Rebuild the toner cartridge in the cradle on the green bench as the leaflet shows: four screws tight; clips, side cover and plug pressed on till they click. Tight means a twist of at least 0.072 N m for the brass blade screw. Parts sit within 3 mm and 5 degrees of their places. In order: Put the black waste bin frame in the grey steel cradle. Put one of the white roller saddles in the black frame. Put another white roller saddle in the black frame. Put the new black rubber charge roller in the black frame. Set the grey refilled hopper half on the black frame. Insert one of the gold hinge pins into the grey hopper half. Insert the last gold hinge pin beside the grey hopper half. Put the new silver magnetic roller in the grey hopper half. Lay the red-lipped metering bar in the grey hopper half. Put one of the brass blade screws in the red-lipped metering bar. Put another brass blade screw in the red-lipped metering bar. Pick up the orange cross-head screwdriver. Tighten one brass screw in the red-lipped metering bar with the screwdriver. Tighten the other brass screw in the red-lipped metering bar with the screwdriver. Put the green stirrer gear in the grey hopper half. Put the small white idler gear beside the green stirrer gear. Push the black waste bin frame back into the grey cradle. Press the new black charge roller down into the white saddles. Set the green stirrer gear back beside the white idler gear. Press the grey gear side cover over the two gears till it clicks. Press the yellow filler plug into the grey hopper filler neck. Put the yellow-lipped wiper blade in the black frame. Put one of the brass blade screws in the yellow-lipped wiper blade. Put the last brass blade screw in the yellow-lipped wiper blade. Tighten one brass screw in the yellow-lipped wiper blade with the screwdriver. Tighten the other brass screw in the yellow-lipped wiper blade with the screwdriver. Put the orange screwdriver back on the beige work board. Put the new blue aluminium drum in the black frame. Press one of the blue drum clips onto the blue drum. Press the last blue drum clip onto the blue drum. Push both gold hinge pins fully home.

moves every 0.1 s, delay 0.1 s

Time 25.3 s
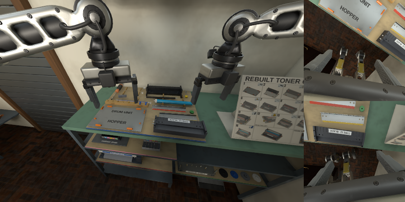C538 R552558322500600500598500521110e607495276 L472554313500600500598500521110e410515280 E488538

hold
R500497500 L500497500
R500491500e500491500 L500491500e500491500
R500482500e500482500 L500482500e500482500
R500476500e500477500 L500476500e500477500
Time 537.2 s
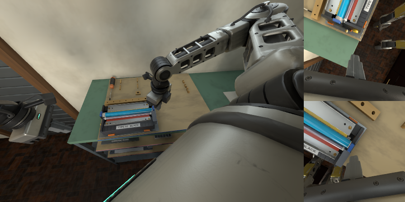C552 R509603318500600501548499588000e576524332 L425596292516598511526506404000e392509232 E462551

R510504494499463500500e511508494 L514537534492510513500
R508509495500466500500 L508538521496506508500
R506517495500470500500 L504537509499502504500
R503527497500482500500e496513503 L502531502
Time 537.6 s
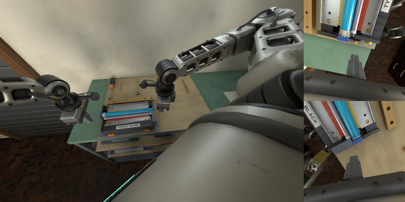C552 R513605316500600500498500600000e579527330 L429611304501600500513500401000e403519250 E462551

R500532499500493500500e491515505 L503522501e503509504
R497529500 L503512501e501508502
R495521499 L501504500e500505501
R497511499 Le500501500
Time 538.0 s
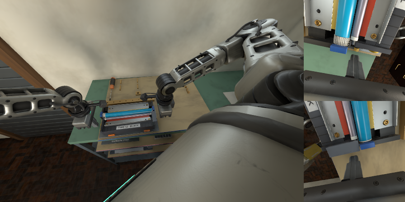C552 R512618315500600500487500599000e574532333 L431620304500600500513500401000e404523252 E462551

hold
hold
hold
R497501500 L503501501
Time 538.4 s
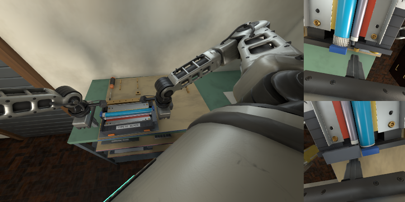C552 R512619315500600500487500599000e574533333 L431619304500600500513500401000e404522252 E462551

R494503500 L506503501
R494502499 L507502501
R495500499 L506500501
R496499499 L505499501
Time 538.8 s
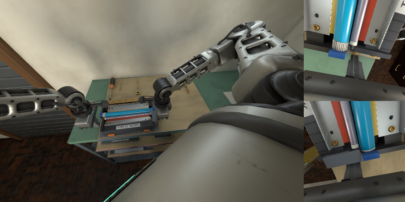C552 R510620315500600500487500599000e572533334 L433620304500600500513500401000e405523253 E462551

R496499499 L504499501
R497499500 L504499501
R498499500 L503499500
R497499500
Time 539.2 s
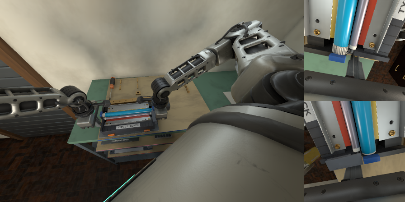C552 R509620314500600500487500599000e570533334 L434620305499600500513500401000e406523253 E462551

L503499500500501499500
hold
hold
R502499501 L499499500
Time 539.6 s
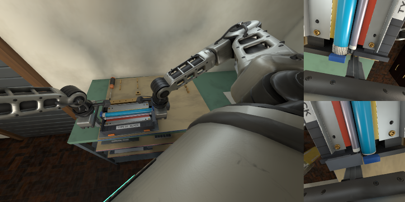C552 R509620314501600500487500599000e570533334 L434620305499600500513500401000e406523253 E462551

R506496501 L495496499
R509486501 L491487498
R510475501500500500540 L490476498500500500540
R512465500500500500540 L488465498500500500540
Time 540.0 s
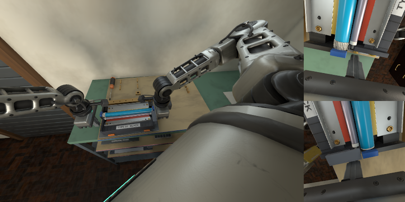C552 R511616315500600500487500599000e576531332 L432616304500600500513500401000e404519250 E462551

R515459499500500500540 L485459495500500500540
R520458496500500500529 L481457490500500500540
R519468495 L479461486499500500540
R510485497 L486476490500500500540
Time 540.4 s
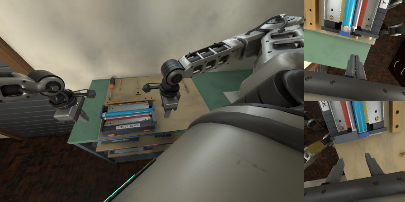C552 R518599314499600500487500599059e590528323 L425599301500600500513500401031e398509241 E462551

L495492497500500500520
hold
hold
hold
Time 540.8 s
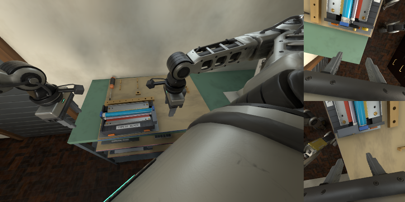C552 R520597314500600500487500599059e590528323 L422595300500600500513500401060e397508239 E462551

hold
hold
hold
hold
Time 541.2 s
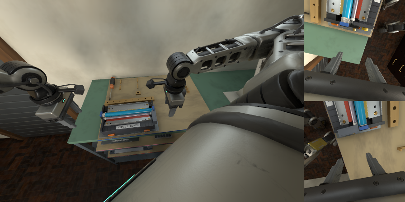C552 R520597314500600500487500599059e590528323 L422595300500600500513500401060e397508240 E462551

hold
hold
hold
hold
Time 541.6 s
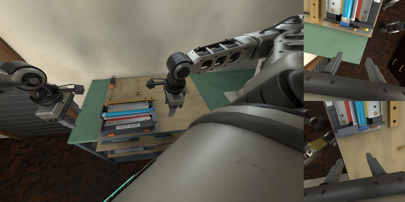C552 R520597314500600500487500599059e590528323 L422595300500600500513500401060e397508240 E462551

done
